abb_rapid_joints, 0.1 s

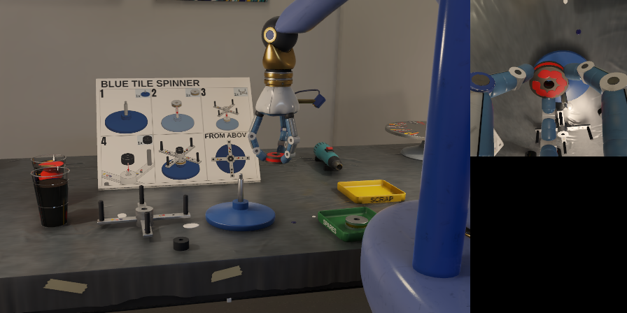R joints -16 38 28 93 -21 55 -104, 465 296 135, 1 0 -100, -91 41 -1, 39, tips 0 -27 146, 24 14 146, -24 14 146. Torso joints 499. Base. Camera -597 384 395, 97 0 -24, 0 -100 1
MoveAbsJ [-16.3,37.8,28.5,92.8,-21.5,54.6,-103.5], vmax, fine, tool0;
g_MoveTo 39.3;
Set_thumb [0.0,-27.1,145.9];
Set_index [24.2,13.8,146.1];
Set_middle [-24.2,13.9,145.9];
Set_torso [499.3];
Set_base [0.0,0.0,0.0];

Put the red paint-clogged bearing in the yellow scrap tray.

MoveAbsJ [-9.8,37.6,28.0,94.5,-21.7,53.4,-109.7], vmax, fine, tool0;
g_MoveTo 24.7;
Set_thumb [0.0,-14.0,140.6];
Set_index [4.6,3.5,137.1];
Set_middle [-5.2,3.7,137.3];
Set_base [0.0,0.1,0.0];
